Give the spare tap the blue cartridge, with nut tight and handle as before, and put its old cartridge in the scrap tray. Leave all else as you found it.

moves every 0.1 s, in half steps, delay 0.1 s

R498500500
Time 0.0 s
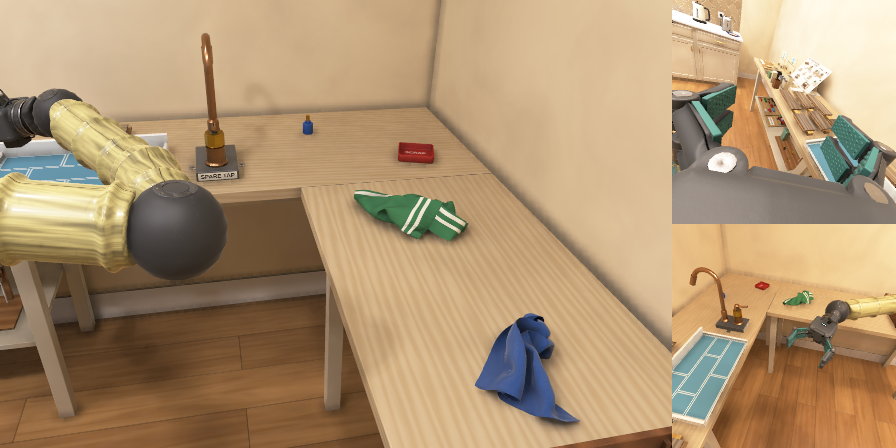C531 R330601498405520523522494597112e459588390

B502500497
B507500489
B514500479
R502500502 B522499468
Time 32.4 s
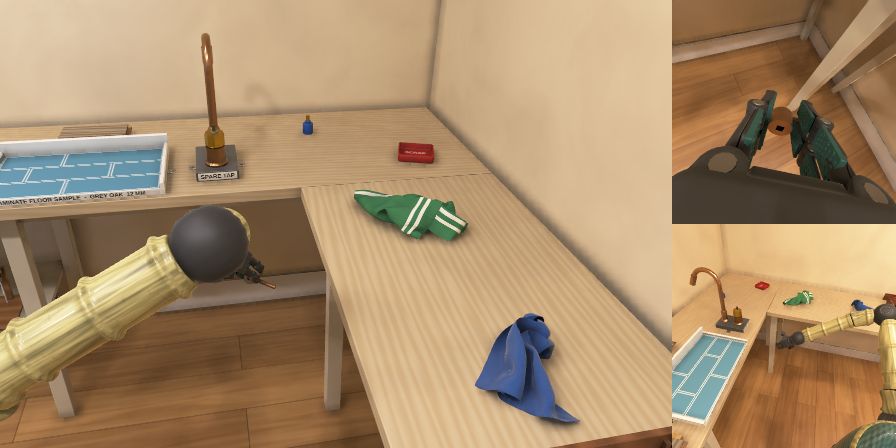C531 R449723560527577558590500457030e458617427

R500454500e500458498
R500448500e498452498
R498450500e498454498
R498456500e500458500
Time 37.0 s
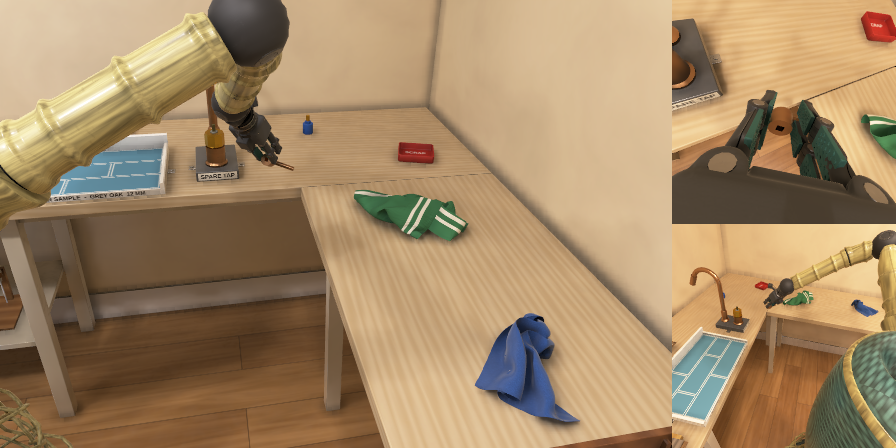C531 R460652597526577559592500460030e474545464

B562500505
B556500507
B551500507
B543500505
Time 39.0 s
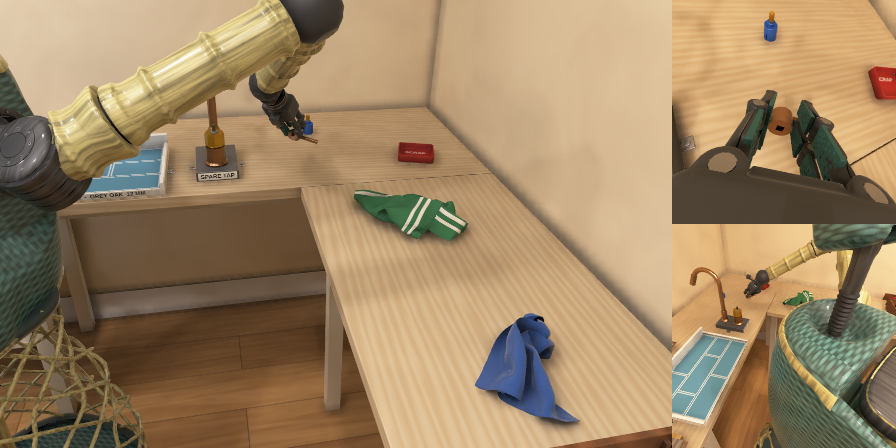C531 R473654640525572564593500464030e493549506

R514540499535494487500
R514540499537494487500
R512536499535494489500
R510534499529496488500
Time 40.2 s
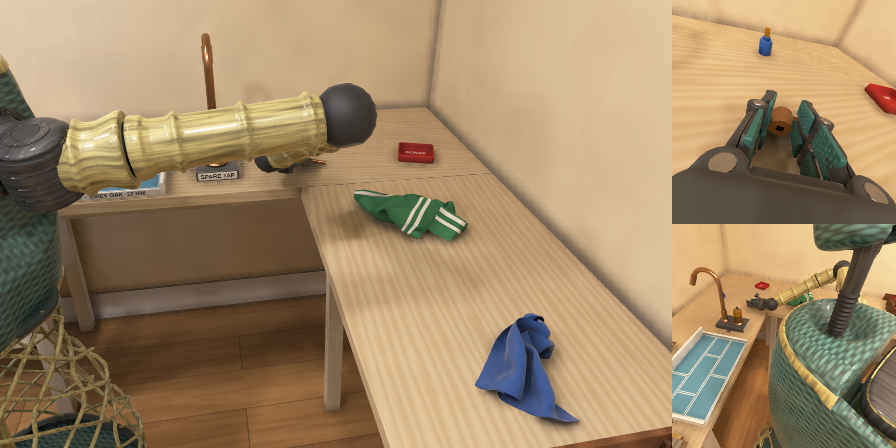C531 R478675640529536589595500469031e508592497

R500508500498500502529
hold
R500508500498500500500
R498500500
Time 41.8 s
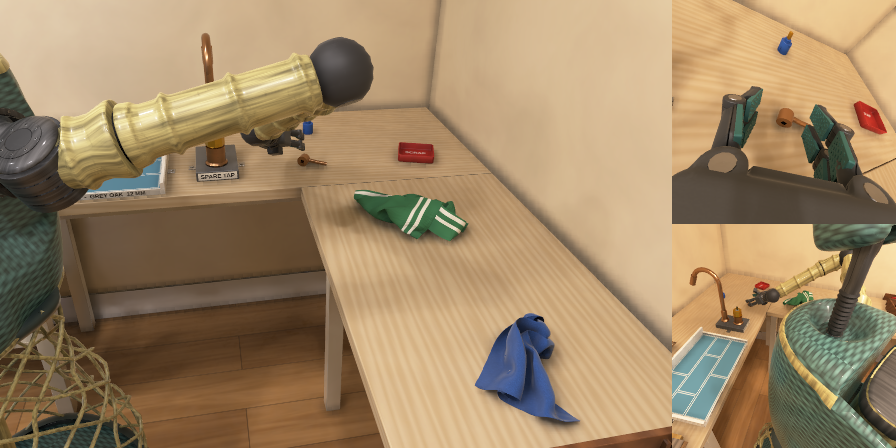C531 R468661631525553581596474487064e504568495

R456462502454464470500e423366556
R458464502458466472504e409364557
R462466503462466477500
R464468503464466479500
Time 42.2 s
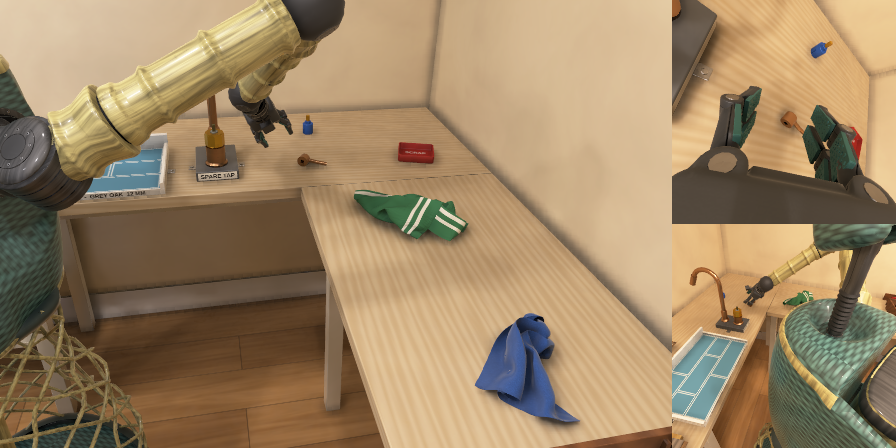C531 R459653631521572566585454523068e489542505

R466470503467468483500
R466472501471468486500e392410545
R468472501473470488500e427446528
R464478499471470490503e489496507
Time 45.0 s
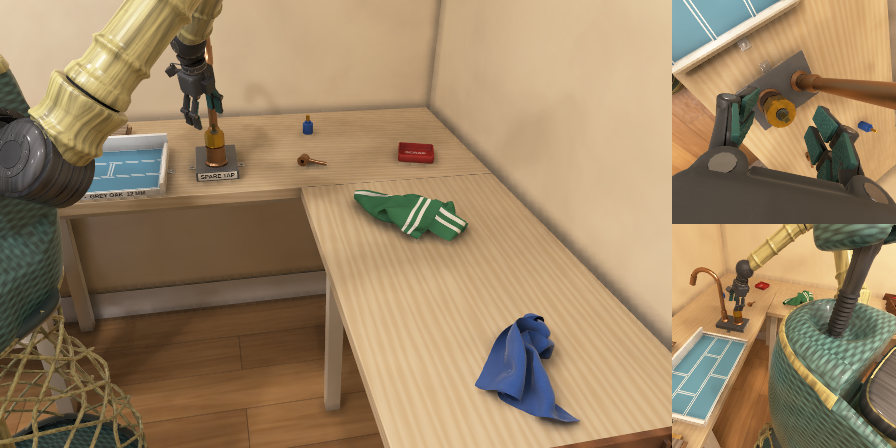C531 R412639623501592539561468573071e452508517

R491496491523524512500e447458490
R491496489521522514500e507496483
R495498490521522514500e560530479
R497498494523522514500e588552479
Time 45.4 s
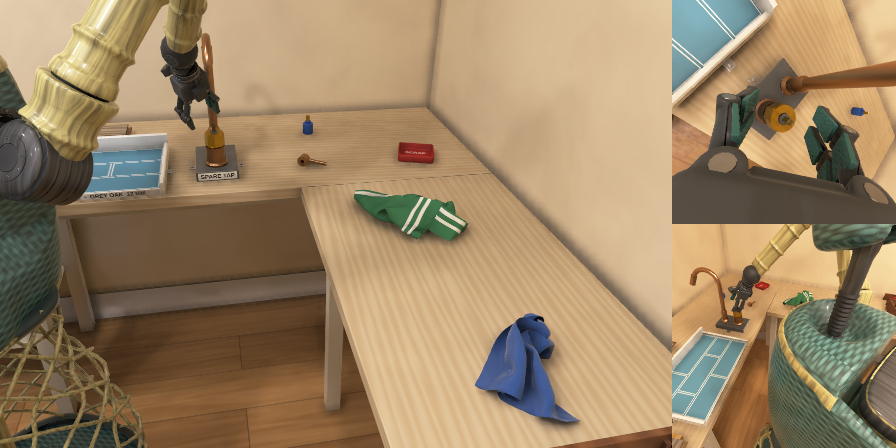C531 R410638621501585552574464557071e447503515

R490496495527526518500e598566478
R485492493532528523500e594572480
R485492489534528525500e596584484
R487494489534526527500e601602486
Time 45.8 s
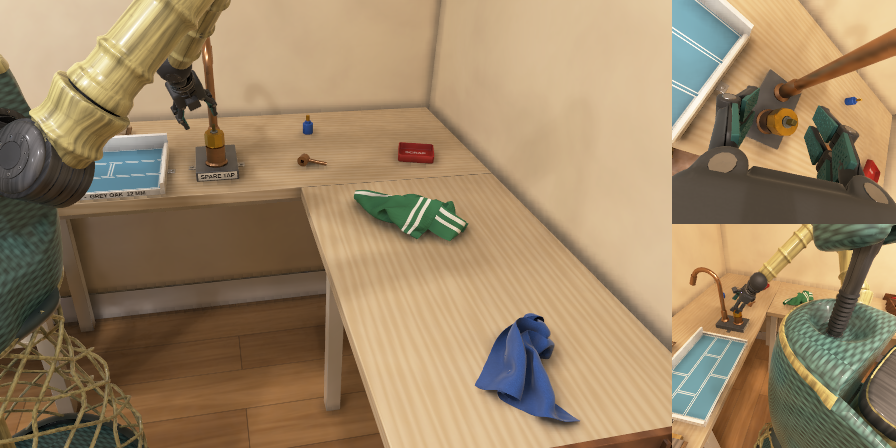C531 R409637619502574568587466535071e466516511

R493496493528520522500
R494496496523516518500
R494496496515510511500
hold
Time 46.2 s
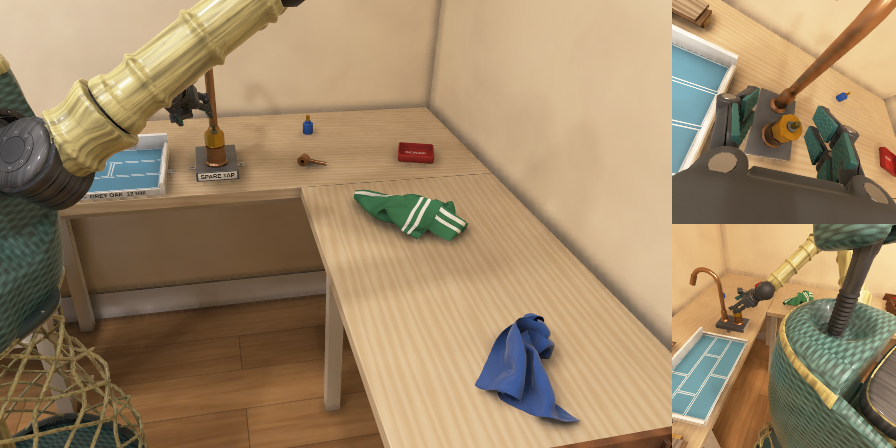C531 R406636617503557582597478512071e485537509

hold
hold
hold
R498500500498492504500
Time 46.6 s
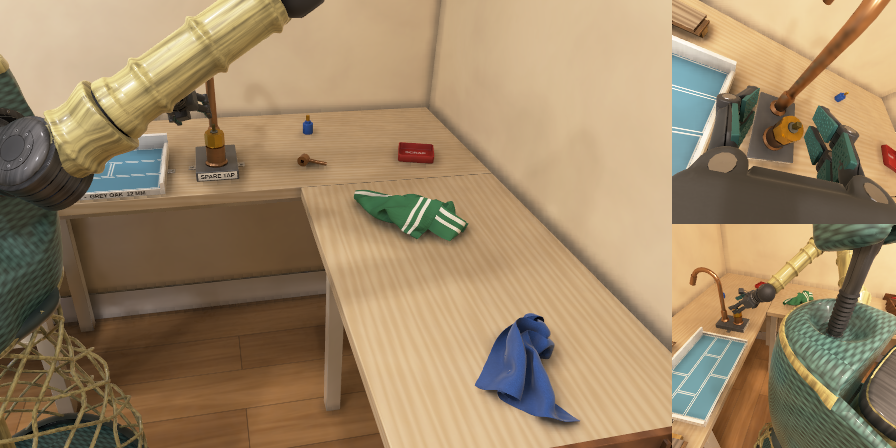C531 R406635617503556583597478512071e485537509

R498498500496484506500
R498496500495476508500
R496496500495470512500
R496496500495466514500
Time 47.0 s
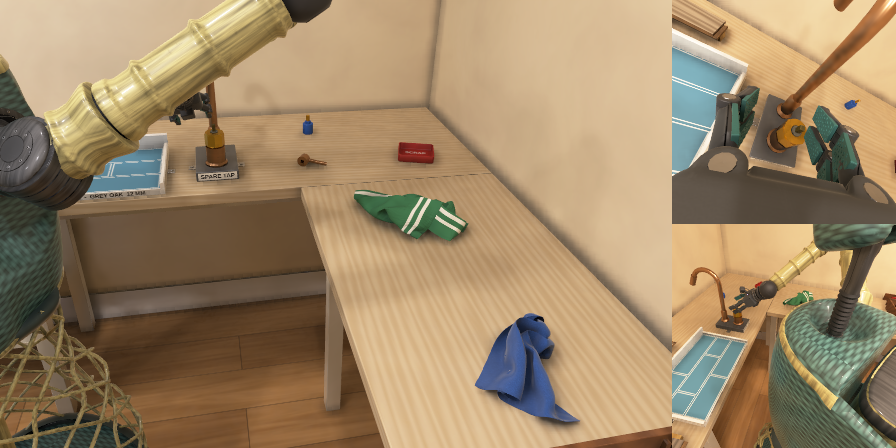C531 R406635617489558580595483525071e488538504

R498494500497464514500
R498496498501462514500
R498494500503462514500
R502496504501458506500
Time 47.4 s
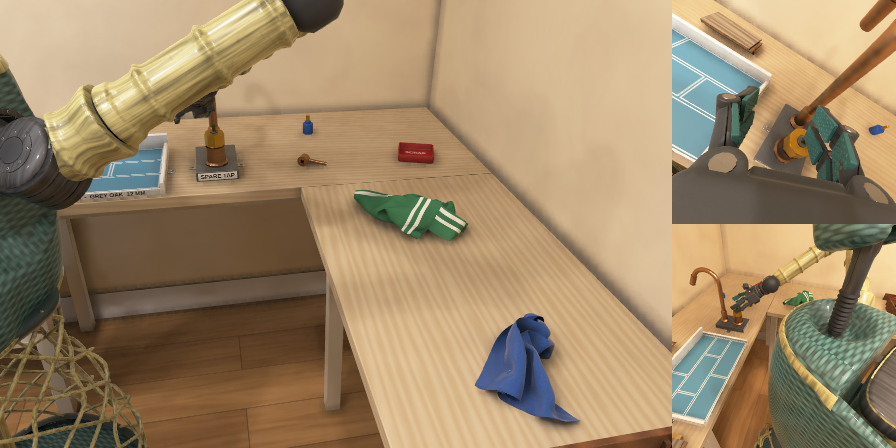C531 R405634617462557573586493550071e492540495

R507498511503454492500
R513500517502452474500
R518502520499454462500e405396556
R520504520494460455500e390398563
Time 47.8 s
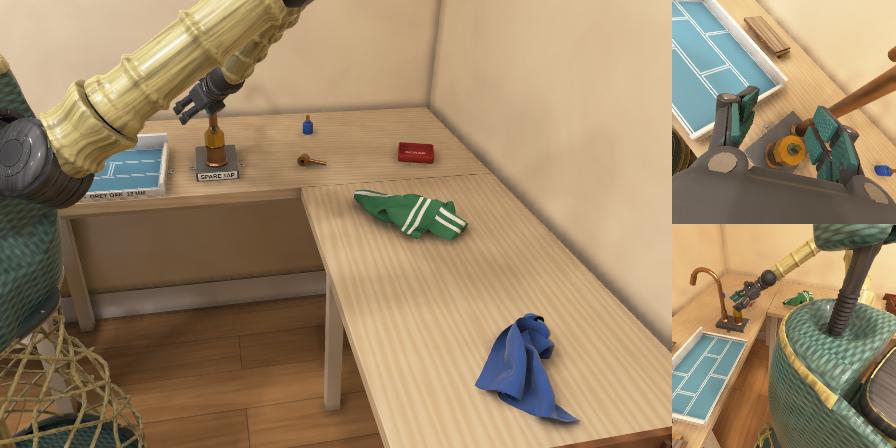C531 R408634620446563555559482579071e480525501

R521508518486466455500e380406566
R519510516480476456500e368412571
R515510513475486458500e362424571
R511510511473490460500e364440569
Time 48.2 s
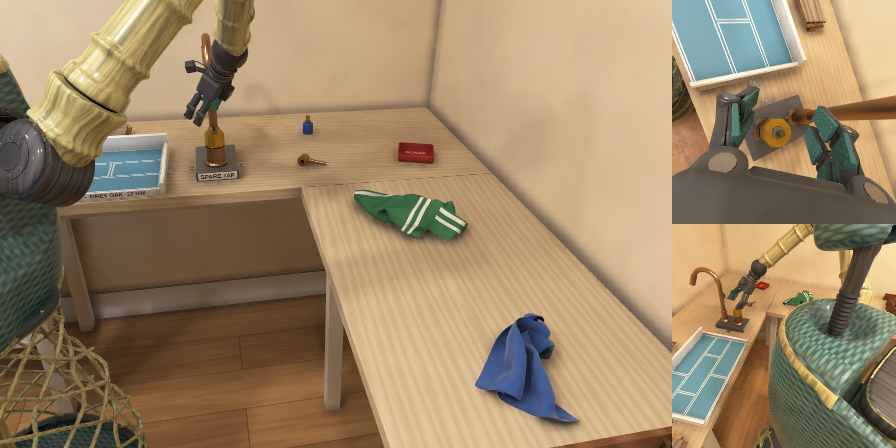C531 R413636622457582538537478590071e461511511

R511510511471490459500e362454571
R513510511471490461500e355464576
R511512511471490463500e357478574
R507510509475492468500e374492568
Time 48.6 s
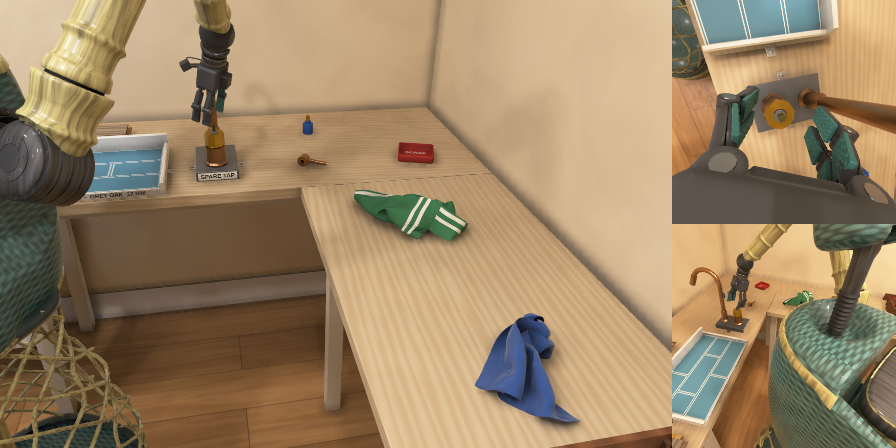C531 R416639625484598513523490597071e425500530

R507508507478492472500e397500556
R506506504484494481500e430504540
R504506504489496487500
hold
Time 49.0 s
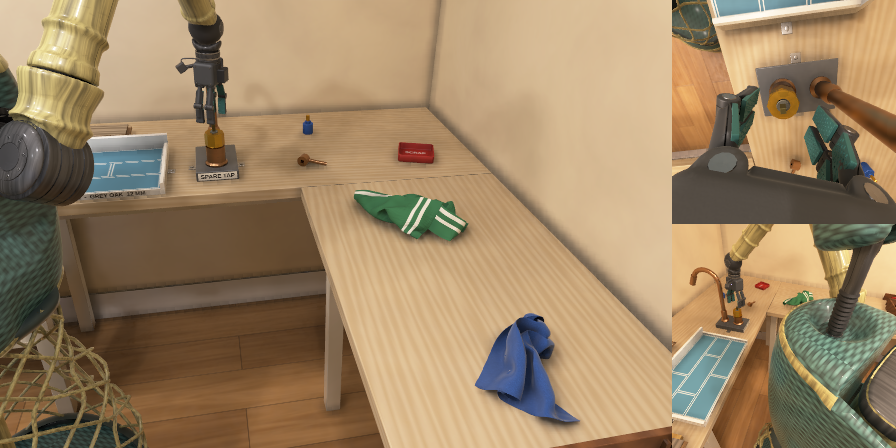C531 R418640626499600500518500598071e409500538

R500500500
hold
hold
hold
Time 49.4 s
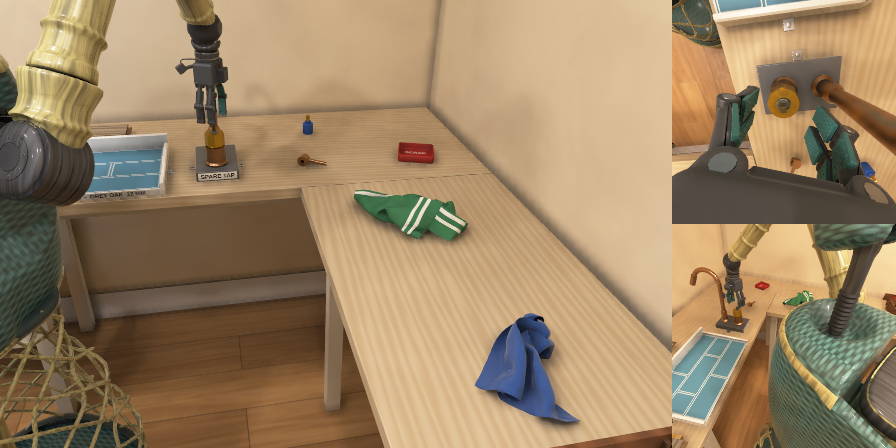C531 R418640626500600500518500598071e408500539

R498522500
R500544498
R502562498
R502566498
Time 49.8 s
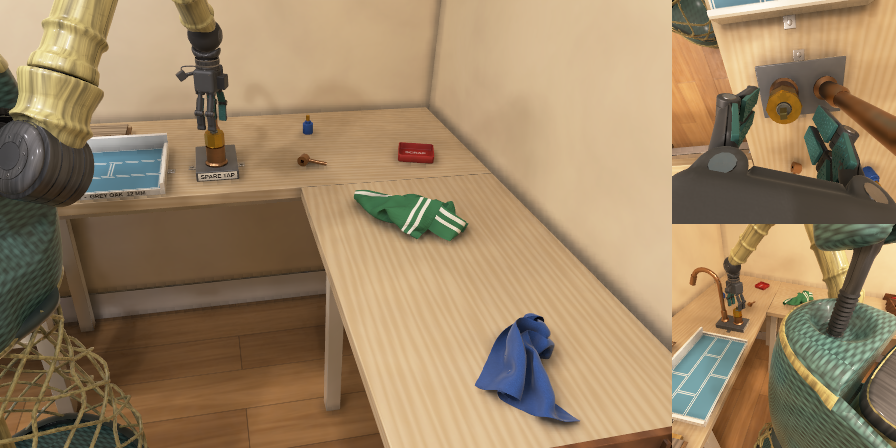C531 R418649626499600500518500598071e409504543

R500552498500502498500
R500536498
R498516500
R498506500
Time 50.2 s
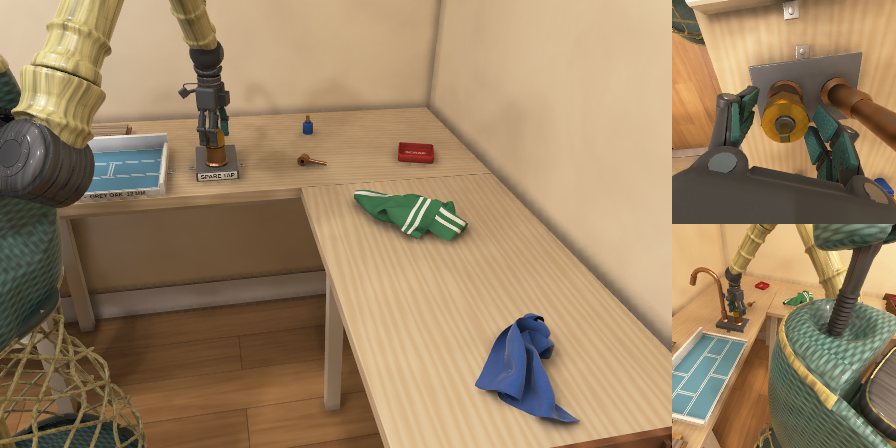C531 R418657625500600500519500598071e408508548

Re508500497
R500498500500500500460
R500498500500500500460
R500500500500500500460
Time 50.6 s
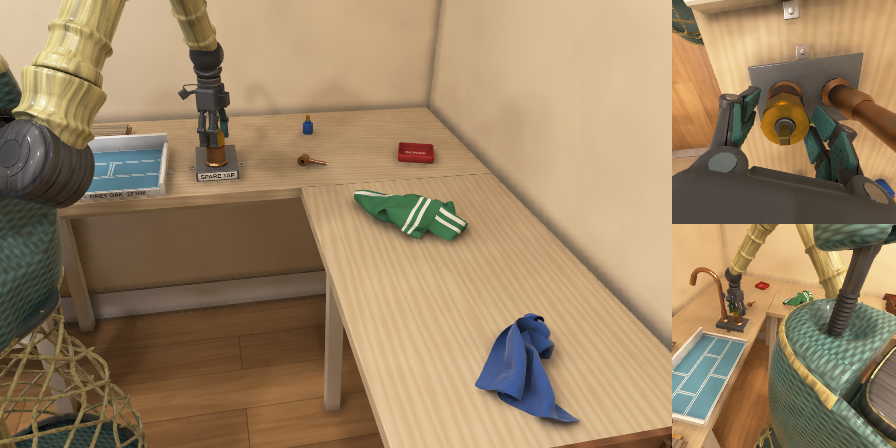C531 R418657626500600500519500598050e409508548

R498500498500500500460
R498500498500500500490
R498500498500500500490
R498500498500500500490
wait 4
R498500498500452500500
R498500498498402500500
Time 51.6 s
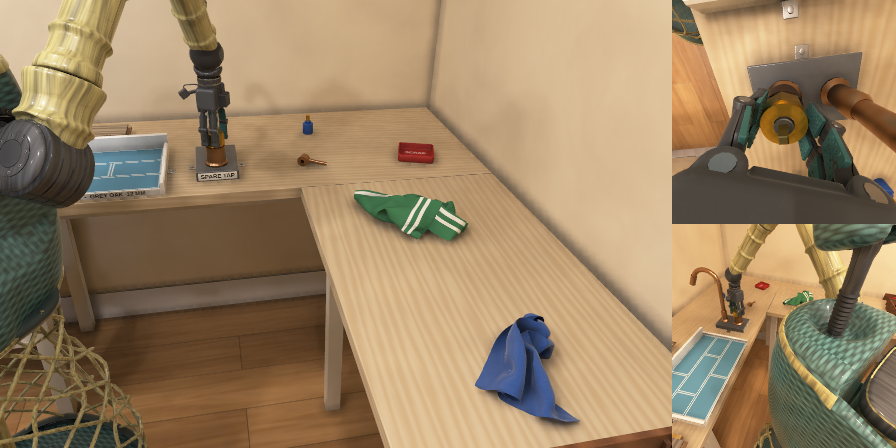C531 R418657626501600500506500600050e412508547

R498500496498382502500e596518480
R498500496498382502500
R498502496498384502500
R498502496498384502500e600538480
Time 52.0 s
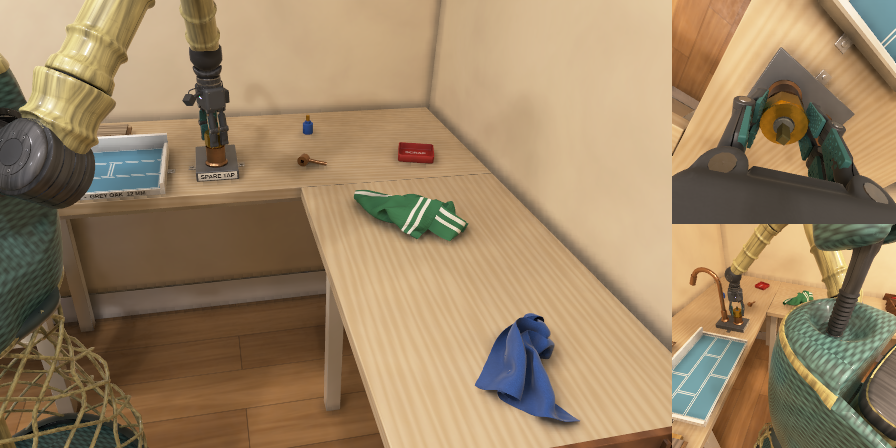C531 R418657626501600501427500568050e430512543

R498502496496384502500
R498502496496382502500
R498502496496382502500e586550485
R498502496498384502500
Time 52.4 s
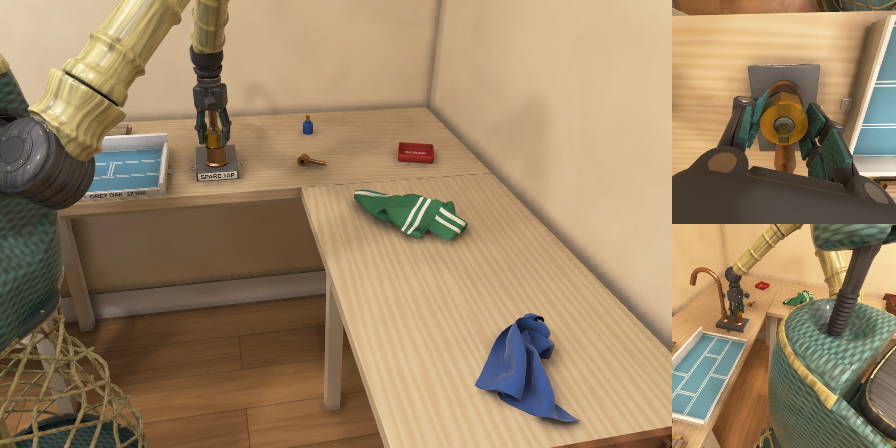C531 R418657626500600501401500487050e449521539

R498502496498384502500e575554488
R498502496498384500500
R498502496498384500500e563556489
R498502496498388500500
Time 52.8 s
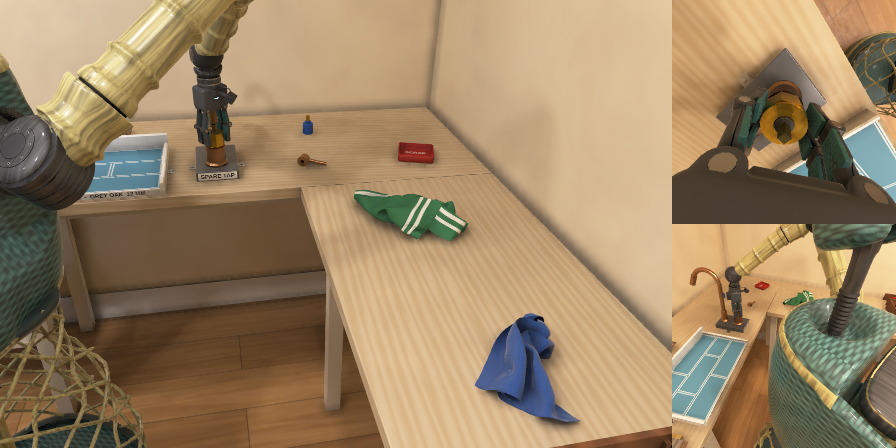C531 R418657626500600501445501416050e463532537

R498502496498388502500
R500502496498388502500e545550494
R500504496498390502500
R500504496498392502500e537546495
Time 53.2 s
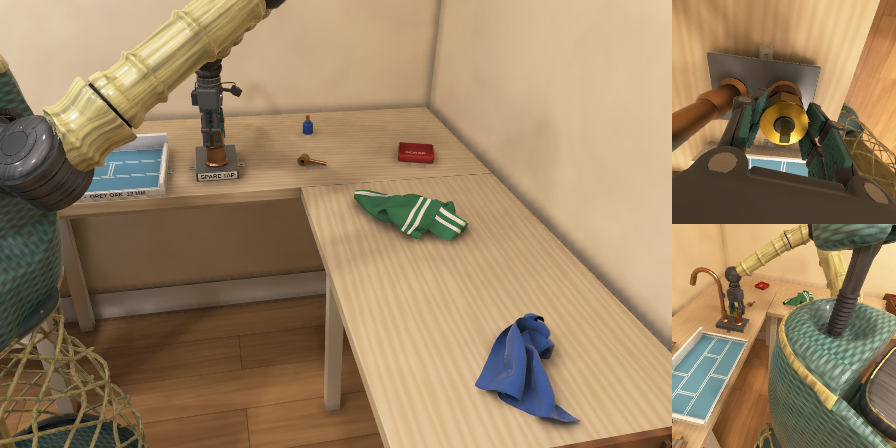C531 R418656626500600501515501401050e470539535

R498504496498422500500
R498504496498464500500
hold
hold
